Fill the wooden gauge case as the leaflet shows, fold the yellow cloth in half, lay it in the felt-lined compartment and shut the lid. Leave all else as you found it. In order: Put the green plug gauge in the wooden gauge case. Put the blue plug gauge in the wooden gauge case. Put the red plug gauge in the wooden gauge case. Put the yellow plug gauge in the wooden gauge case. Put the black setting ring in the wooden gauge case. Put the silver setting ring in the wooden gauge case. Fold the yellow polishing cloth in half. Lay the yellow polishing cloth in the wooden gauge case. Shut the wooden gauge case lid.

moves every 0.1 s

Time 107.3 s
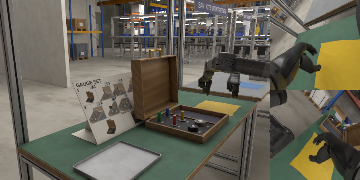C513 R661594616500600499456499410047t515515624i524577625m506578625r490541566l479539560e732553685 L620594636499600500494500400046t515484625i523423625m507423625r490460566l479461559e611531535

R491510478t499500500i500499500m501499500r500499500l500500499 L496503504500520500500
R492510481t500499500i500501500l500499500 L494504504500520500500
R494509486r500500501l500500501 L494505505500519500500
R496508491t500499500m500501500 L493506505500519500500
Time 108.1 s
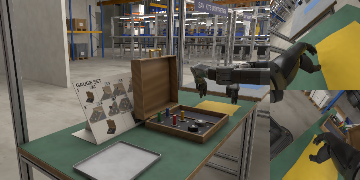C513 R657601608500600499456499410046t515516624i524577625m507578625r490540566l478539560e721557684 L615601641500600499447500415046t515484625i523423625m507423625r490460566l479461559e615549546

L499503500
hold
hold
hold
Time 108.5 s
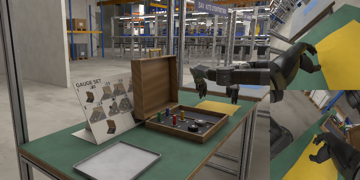C513 R657601608500600499456499410046t515516624i524577625m507578625r490540566l478539560e721557684 L614601641500600500446500416046t515484625i523423625m507423625r490460566l479461559e616550547

R501511500501499500500 L500511497500499500500
R501523500501498500500 L499523496500498500500e500510498
R501527499500498500500 L499528495
R500522499500498500500 L499521497
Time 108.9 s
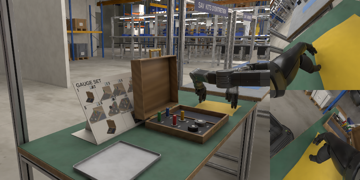C513 R657610608500600500458500409046t515516624i524577625m507578625r490540566l478539560e722560684 L614610640500600500447500415046t515484625i523423625m507423625r490460566l479461559e616553546

R501515499 L500516498
R500509499 L500509499
R501504499
Lt500499500
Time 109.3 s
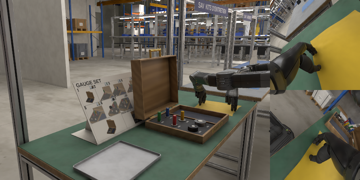C513 R657613608500600500459500409046t515516624i524577625m506577625r490540566l478539560e722562683 L614613640500600500447500415047t515484625i523423625m507423625r490460566l479461559e617556547

L500502498500499500500
R500500499500500500500
Ri500501500
Rt500503500i500498500m500497500 Lt500497500i500502500m499503500
R500501499t500505500i500496500m500495500 Lt500495500i500504500m500505500
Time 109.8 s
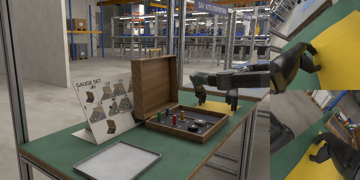C513 R657613608500600500459500409044t515516624i524576625m506575625r490540566l478539560e722562683 L614613640500600500448500415045t515484625i523424625m506424625r490460566l479461559e616556546

Li500504500
Ri500495500m500495500 Lt500494500i500504500m500505500
Rt500505500i500495500m500495500 Li500504500m500505500
Rt500505500m500495500 Lt500494500i500504500m500505500
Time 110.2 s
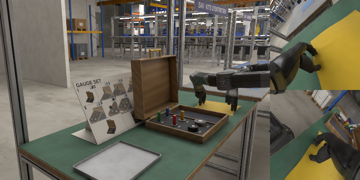C513 R657613608500600500459500409039t515517625i524572625m507572625r490540566l478539560e722562683 L614613640500600500448500415040t515483625i523429625m507427626r490460566l479461559e616556546

Rt500506500i500495500m500495500 Lt500499500i500504501m500506500
Ri500495500m500494500 Li500504500
R501502499t500503500i500495500m500494500 L500502498i500505500m500501499
Rt500501500i500494500m500494500 Li500506499
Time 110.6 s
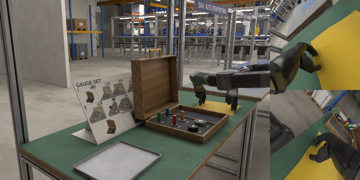C513 R657613608500600500459499409034t515517625i524567626m507567626r490540566l478539560e722562683 L614613640500600501448501415037t515483625i523434625m507429625r490460566l479461559e616556546

Ri500494500m500496500 Li500505500
Ri500494499m500499499 Li500505500
Ri500493499 Li500504500
Li500505500
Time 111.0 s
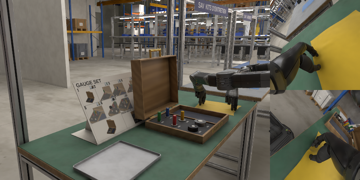C513 R657613608500600500459500409030t515518625i524560625m507566625r490540566l478539560e722562683 L614613640500600500448500415034t515483625i524439626m507429625r490460566l479461559e616556546

Ri500495500 Li500506500
Ri500495500 Li500506500
Ri500495500 Lt501492499i500504499m500501500
Lt501480496i498509496m499507498r500499498l500500499
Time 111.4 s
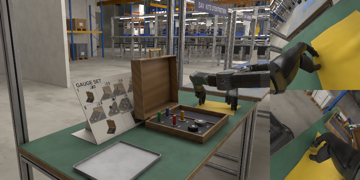C513 R657613608499600500459499409029t515517625i525557626m507566625r490540566l478539560e722562683 L614613640501600501448501415029t515479624i524441626m507429625r490460566l479461559e616556546

Rt501515498i498494498m499495499r500500498l501500499 Lt502471492i497514494m499512496r500500497l501500497
Rt502526494i497489496m499490497r500500497l501500497 Lt502473491i497515494m499513496
Rt503533490i496485494m499486495 Lt502483494i498511496m500509497r500500497l501499497
Rt502525491i497486494m500489495r500500497l501500497 Lt502486495i498512496m500506499r500500497
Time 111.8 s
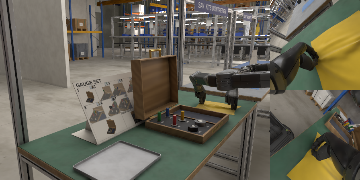C513 R657613608500600499459499409000t516541620i522550624m506554621r490540564l479539557e722562683 L614614640501600500448501415000t514458620i523448624m506443620r490460562l479460556e616556546

Ri498488495m500492497r500500497 Lt503488496i498513496m500504500l500500498
Rt502510496i498489496l501500498 Lt503487495i497514495m500504499r500500497l500500498
Rm500496499r500500497l500500498 Lt503487495i496514495m500506499l500500498
Rt502512496i497488496m500495499l500500498 Lt503486495i496514495m500506499r500499497l500499498
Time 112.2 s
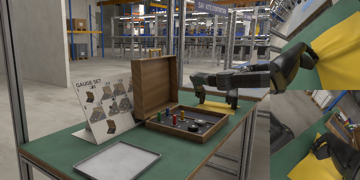C513 R657613608500600500459499409000t515544619i522548624m506551621r490540560l479539554e722562683 L614613640501600500448501415000t514456620i521451625m506445622r490460559l479460553e616556546

Rt503513495i497487495m499494499r500501497l500500498 Li498515494m500506499l500499498
Rt503514494i497486494m499494498r500501497l500501498 Lt504485494i497515493m500507498
Rt503516494m499493497 Lt503484494m499509497r500499499l500499499
Ri494490495m500492497r500501498l500501499 Lm499507497l500499499
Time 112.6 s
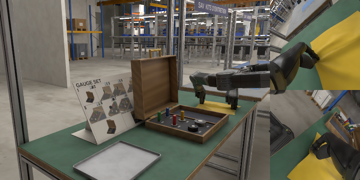C513 R657614608500600499459499409000t514545620i524545624m505550622r490541557l478540552e722562683 L614614640500600500448500415000t513453620i523455624m506448623r490459557l478459551e616556546

Rl500501499 Lt505485493r500499499
Rt504516493m500491496r500501499 Lt505484493m500508496r500499499
Rr500502499l500501499
Rt503517492 Lr499499499
Rm498491495
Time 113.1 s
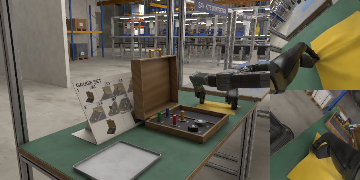C513 R657614608500600500459499409000t515545621i525545624m507549623r490543556l478542551e722562683 L614614640500600500448500415000t514452620i523455624m506447623r490458556l478458551e616556546

hold
Li495512494
Rr499500500
hold
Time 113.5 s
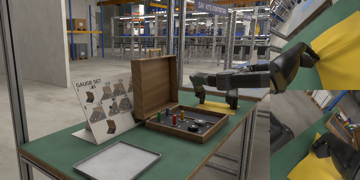C513 R657614608500600500459499409000t515548620i525545624m503547622r490543556l478542551e722562683 L614614640500600500448500415000t514452620i524455624m506447623r489457556l478458551e616556546

Rm502494497 Lt504485492
hold
R500499499 L500499499
Rm500492496 Li495511495
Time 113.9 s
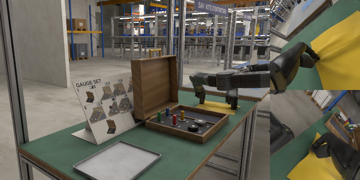C513 R657613608500600500459500409000t516548620i525545624m506547623r490543556l478542551e722562683 L614614640500600500448500415000t514452620i524455624m506447623r489457556l478458551e616556546

hold
Rt502515493
hold
Li496512494
R501492498 L501492499
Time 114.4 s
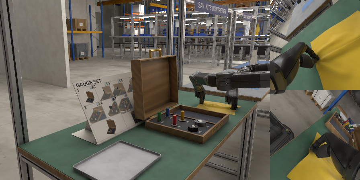C513 R657613608500600500459500409000t516548620i525545624m507547623r490543556l478542551e722562683 L614614640500600500448500415000t513453620i522455624m506447623r489457556l478458551e616556546

R502482498 L501482499
R502470498 L501469499m499509495r500499500
R501461499 L501461499
R500456499 L501455499t505485493
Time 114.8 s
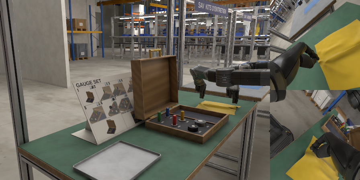C513 R658600608500600500459500409000t517548620i525546624m507547623r490543556l478542551e721558684 L614601640500600500448500415000t513452620i522455624m504447623r490457556l478458551e615551545

R500456498i495493496 L501455498e499474501
R498456495500501500500t500506496i497497498m498496498r500501498l500501499 L499455496i498508495e499473499
R495456492500502500500t498498500i498500500m498500500l500501498 L496456493
R493462490t498491502i500502501m499504502l500501499 L494462490t504490496i498506497m501507497r500499498l500499499
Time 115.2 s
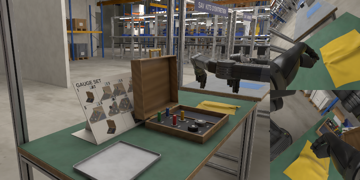C513 R656582606499600500457499410000t515547620i525548625m505547623r490544554l477543549e717551684 L613583638500600500448500415000t513451620i523454623m504447623r490457556l478458551e614540544

R492469489500502499500t498492502m500504502r500499502l501499502e482484497 L493469489500499500500t502499499i500502499m501502499l500499498
R495481492t498492502r500499504l501498504 L495481492t501507502i501498501m501498501r500499498
Ri500501500m499504502r500498504l501498504 Lt501509502i502498501m500497501r500500501l501501501
Rr500499503l501499503 Li501497501r500501503l501502503
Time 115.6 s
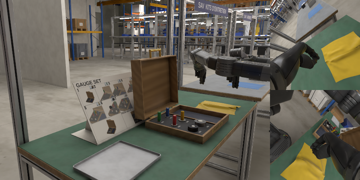C513 R654576604500600500456500410000t515543621i525550626m505550625r490542558l478541553e712546683 L611576636500600500449500414000t513456621i524452625m505444625r490456555l478458550e614536542

Rt498494501r500499502 L501499499i501498501r500502504l501502504
Lt500507502i501494501m501497501r500503511l501503509
R501507500500501501500t500497501i500503501m501503501r500500502l501500501 L501506499t500511502i502488501m501492501
R504517504500502501500t501490502i501512502m501512501r500500502l501499502 L503517501500501500500t500515502i501482502m501487501
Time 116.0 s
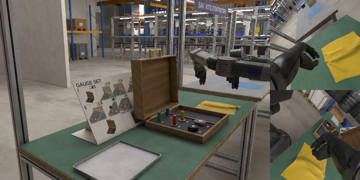C513 R655578605500600499455499411000t514537622i525552626m505553626r490541561l479540555e713547683 L611578636500600500449500414011t513467623i526443626m506439626r490460566l479461559e614537542

R506526508500503500500t501484502i500519501m501519500r500500504l501498503 L505528502500502500500t501517501i500480500m500484500
R507530510500504500500t501485502i501518500m501518500r500501503l500498503 L506532503t501514500i499484499m500487500
R507532510500504500500t500490501i499512499r500500502 L506533503500502500500t501508500i498491498e502516504
R508533509500503500500t500496500m501504500r500500502l500500502 L505533502
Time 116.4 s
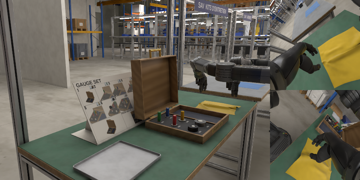C513 R657591609500600499451499413036t514521624i525572626m506573626r490542564l479538558e721552685 L613592638500600500446500416043t514482624i524425625m506424626r490460566l479461560e614544544

R506533507500503501500i498502499 L504534501
R504533505i499500499m500499499r500499501 L503533501501501500500
R503532503501502500500r500499501e509509499 L502531500
R502528501e505507499 L501526499
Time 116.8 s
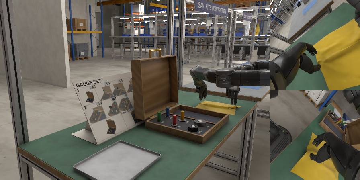C513 R659605612500600500448499415036t515521624i524572625m506572625r490541566l479539559e727557685 L614606639500600500445500416044t515483624i524424625m506423626r490460566l479461560e615552545

R501521500e503506499 L501520498
R500516499e501506499 L501515499
R500513499 L500512499
R500511499 L500510499
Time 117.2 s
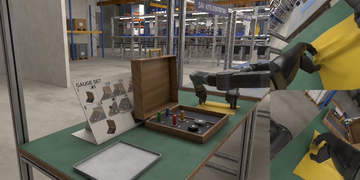C513 R659612612500600500448500415036t515521624i524572625m506572625r490540566l479539559e728560684 L614612639500600500445501416044t515483624i524424625m506423626r490460566l479461560e616556545

R501507498 L500507499
L501502499
R501501499
Rt501503500i500499500m500499500
Rt501507500i500497500m500497500r500500498l500501499 Lt501498500m500501500
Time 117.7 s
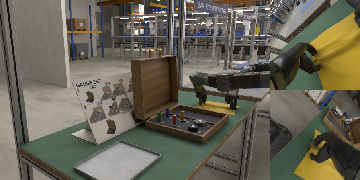C513 R659613612499600500448499415035t514521624i524571625m506571625r490540566l479539559e728560684 L614613639500600501445501416044t514483624i524424625m506424625r490460566l479461560e616557546

Rt501502500i500501500m500501500 Lt501494500i500504500m500505500
Rt501490501i500513501m500513501r500500499 L500502498
Rt501478501i500523501m500524501r500500502l500500501 Lt500495500i500504500
Rt501475500i500524500m500524500 Lt500495500i500504500m501500500
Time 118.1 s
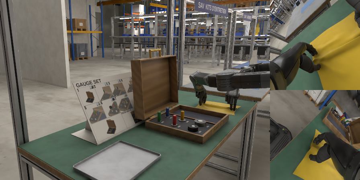C513 R659613612499600500448499415058t515514625i524587627m506586626r490540565l478539559e728560684 L614613639500600501445501416039t515481624i524428625m506426625r490460566l479461560e616557546

R500502499t501474499i500521498m500520499 Li500504500
Rt501478497i500509498m500513498 Lt500495500i500504500
Rt500481496i500502499m500509498 Lt500495500i500504500m500501500
Rt500485496 Lt500495500i500504500m500501500
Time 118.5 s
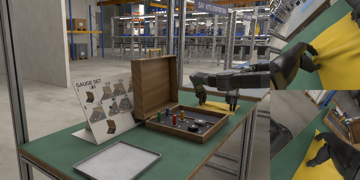C513 R659613612499600500448499415096t515489623i524600624m506601624r490540566l478539559e728561684 L614613639500600500446500416036t515480625i524433625m507425625r490460566l479461560e616557546

Ri500499501m500504500 Lt500499500i500504500
Rt500506502i500498501m501502501 Li500504500
Rt500510503m501500501 Li500504500
Li500504500
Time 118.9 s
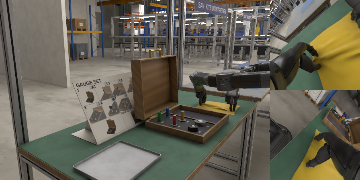C513 R659613612499600499448499415093t515491624i524598625m506601625r490540566l478539559e728561684 L614613639500600500445500416034t515480625i524438625m507425625r490460566l479461560e616557546

Rt500507502i500498501m500499501 Li500504500
Rt500513502i500495501m500494501r500500498l501500499 Li500504500
Rt500519502i500492501m500491501r500500497l501500497 Li500504500
R501501499t501525502i499489501m500487500 Li500505500
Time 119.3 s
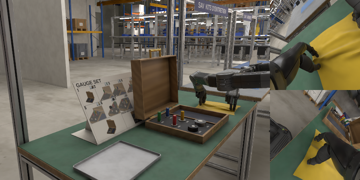C513 R659613612499600500448499415080t515500625i524593626m507597625r490540564l479539557e728561684 L614613639500600500445500416031t515480625i524443625m507425625r490460566l479461560e616557546

Rt501520501r500500497l501500497 Li500505500
Rt501513500i500495500m500494500r500500497 Li500505500
Rt501507499i500498499m499500500l501500498 Li500506500
Rt501503499m500502500r500500497l500500498 Li500506499
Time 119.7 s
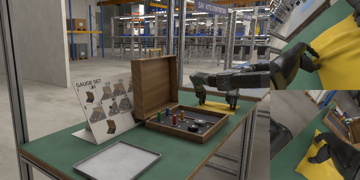C513 R659613612499600500448500415069t515506625i523590626m506589625r490540561l479539555e728560684 L614613639500600501445501416029t515481625i524447626m507425625r490460566l479461560e616557546

Rt500502500m500501500l500500498 Lt500495499i499504499m500501500
Rt500503500i500497500r500501498l500501499 Lt501483497i498507497m499507499r500500498l500499499
Rt500503500m500501500l500501500 Lt502473493i497507496m499512497r500500497l501500497
Rt500502500i500498500r499501501l500501501 Lt503469490i497509495m499515495
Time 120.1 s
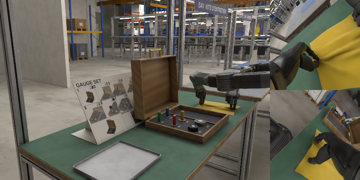C513 R659613612499600500448500415069t515505625i523589625m506588625r490541559l479540553e728560684 L614613639500600501445501416010t515469623i522457623m506433624r490460564l479461558e616557546

Rr499500502l500500502 Lt503475491i497508496m500514496r500500497l501500497
Rr500500503l500499503 Li498510495r500500497
Rt500502500i500499500r500500503 Lt503475491i497510495m500504500l500500498
Lt504478492i495509495m500503500r500500497l500500498
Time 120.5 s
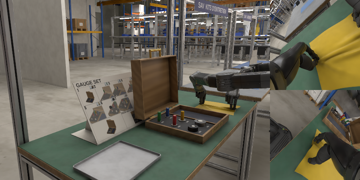C513 R659613612499600500448500415069t515504625i523589625m506588625r490541562l478539556e728560684 L614614639500600500445500416000t513461621i522454624m506443621r490460561l479461555e616557546

Rt500501500r500500502l501500501 Li496512494m500503500l500499498
Rl501500501 Lt505481492m500504499r500499497l500499498
Li495511495m500505499r500499497l500499498
Rl500500501 Lt504483493l500499498
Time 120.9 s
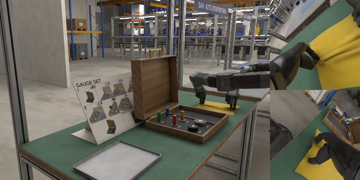C513 R659613612499600500448500415069t515504624i523589625m506588625r490541564l479539558e728560684 L614614639500600500445501416000t512457620i522454624m506443622r490459558l479460552e616557546

Lt505483493i495512494m500505498r500499498
Li497513494l500499499
R501501499499500500500r500500501 Lm499505498r500499499
R501500499497500501500 L500499499t506482492r499499499
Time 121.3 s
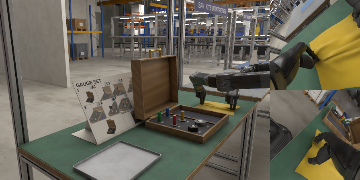C513 R659613612499600499448499415070t514504624i523589625m506589625r490541564l479539558e728560684 L614614639500600500445501416000t513454620i522460622m506444622r490458556l478459551e616557546

R501500500496500503500 Lt505485493i497506497m499506498
R501499500495500503500t501502500 L500496499
R501500500495500503500 L500495499r500499500
R502501501t501494500i501507500m500506500r500499501l500500501 L500493499
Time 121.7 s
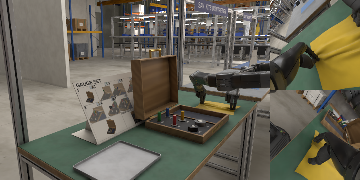C513 R659612612495600494448492415070t515504624i523588625m506590625r490541565l479539558e731560684 L614613639500600500445500416000t512452619i522460622m505446622r490457556l478459551e616557545

R504501503t500491500i501509500m500508500 L501492499
R506502505t500489500 L501491499
R508502508t501486499i500503500 L501492499i497506497
R509502510t501485498 L501492500m500505497
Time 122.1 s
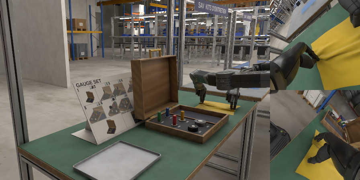C513 R661612614495600493448492415081t514501626i524597625m506597625r490540566l478539559e735559684 L614610639500600501445501416000t512452619i521459622m505445623r490457556l478459551e616555545

R510503510t502485497 L501494500t503507505i502494502m501500502r500503510l501502509
R509502510t502488497 L500495499i503491503
R509502510 L500496499t503505505m501501502
R508502508t502491497 L500497499t503503503m500504501l500500502
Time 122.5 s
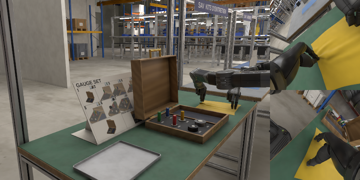C513 R664612619495600493448492415088t515494624i524597625m506597625r490540566l478539559e741558685 L614608639500600500445501416000t512454623i523455624m506443626r490460566l479461560e615554545

R507501506 Lm500505500
R505501504t502494498 Lt503503501i501496501m500502499
Lt503501500m500502498r500500499l500500499
Rt501498500 Lm500502498
R500499499500500500500t501498500 Lt502500500m500504498r500500498l500500498
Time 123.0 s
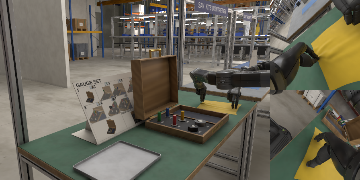C513 R665613620495600493448492415090t515492623i524597625m506597625r490540566l478539559e743557684 L614608639500600500445501416000t512454623i523454624m506444626r490460565l478461559e615554545

Rt501499500 Lt502500500i502497501r500500497l501500497
Rt501500500
Rt500501500 Li502496501m499503499r500499498
Rt500501500 Lr500499498l500499499
Rt500502500
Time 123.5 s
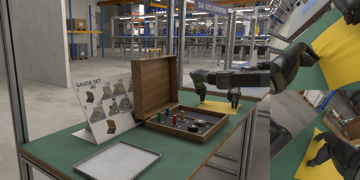C513 R665613620495600493448492415090t516492623i524597625m506597625r490540566l478539559e743557684 L614608639500600500445501416000t512454623i523455624m506444626r490459561l479460556e615554545

Rt500503501
hold
Rt499504501 Li502496501
Rt499505501 Lt501500499
Rt499505501
Rt499505501
R500499498t500507501i500495500m500494501 L501498499t501502501i503493503m500501499
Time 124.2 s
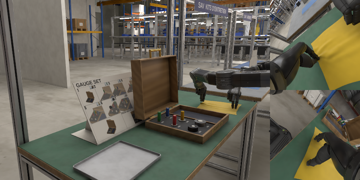C513 R665612620495600493448492415087t515494624i524597625m506597625r490540566l478539559e743557684 L614608639500600500445501416000t512454622i524455624m506445626r490459561l479460555e615554545

R500497498t500512500i500490500m500489500 L502498499500499500500t501512502i505483504m501492500r500500502l500501501
R500495497t500512500i500489500m500488500 L503498500t500525502i505474503m501484500r500501504l500500502
R499494497501499500500t500511500i500489500m500488500 L503499500500498500500t500527501i501476501m500480500r500501505l500500502
R498495496t500510500i500496500m500495500 L504499500t501519500i499483499r500500502l500500502
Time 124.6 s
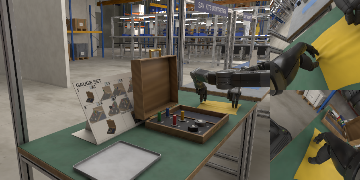C513 R665611620495600494448492415062t515507624i524585626m506584625r490540566l478539559e742556684 L615608639500600500447500415030t512475624i528431627m506430626r490460565l478460557e615554545

R498497495501499499500t500504500i500495500m500495500 L503499500501498500500t501508500r500500501
R498498494501498499500t500503500i500496500 L503498500501498500500t501502500i497497499m500498500
R497498493502498499500t500501500i500498500 L504499500500498500500t501500500r500500501l501500501
R497498493502498499500t500511499i499495499m500494499r500501498l501500499 L504499500500498500500i498500499
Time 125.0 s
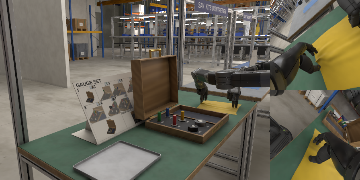C513 R664610618497600495450494413052t515512625i524580626m506579625r490540566l478539559e739557685 L616608640500600501449501414045t513483624i525423626m506423626r490460566l478460559e615554544

R497499494502499499500t499500500i500499500m500499500r500501500l501500501 L503499500500498500500
R497499495501499499500t500499500m500501500r500500501 L502500499t501500501i499500500l500501501
R498500494501499499500t500496500 L503501499500499500500
R498501495501499499500 L502503499t501500500
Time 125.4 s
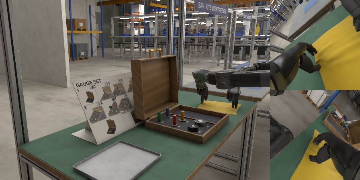C513 R662610616498600497452497413049t515514624i524579626m506579625r490540566l479539560e735558685 L617608640501600501451501413045t514483625i524423626m506423626r490460566l479461560e615554544

R499502495 L501505499
R499502496501499500500 L500507499
R500503498 L501507499
R500504499 L501506499
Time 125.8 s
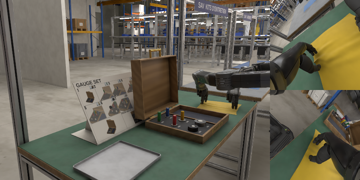C513 R662612615499600498453498412050t515514624i524579626m506579625r490540566l479539560e733559684 L617611640501600501451501413045t515483624i524423626m506423626r490460566l479461560e615556544

R501504499 L501506498
R501503499 L500505498
R500502499 L500502499
R500502499 L500501499
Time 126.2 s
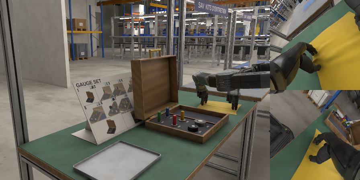C513 R662613615499600498453498412050t515514624i524579626m506579625r490540566l479539560e733560684 L618613640501600501451501413045t515483624i524423626m506423626r490460566l479461560e615557544

hold
hold
Rt500506500i500495500m500495500 Lt500495500i500506500m500505500
Rt500511500i500489500m500490500 Lt500489500m500511500
Rt500513500i500488500m500488500 Lt500489500i500507499
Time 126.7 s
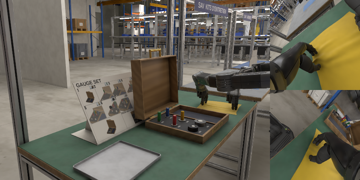C513 R662613615499600499453498412045t515515624i524575626m506574625r490540566l479539560e733560684 L618613641501600501451501413038t515479624i524427626m506426626r490460566l479461560e616557545

Rt500506500i500498500m500499500 Lt500496500i500507499m500503499
Rt501518497i499493498m500495498r500500498l500500498 Lt500497500i500506500m500498499
Rt502530492i498488496m500491496r500500497 Lt501493498i499504499m500506498r500500499l500500499
Rt503533491i498486496m499487496l500500497 Lt502483495i499507498m500512497r500500497l501500497
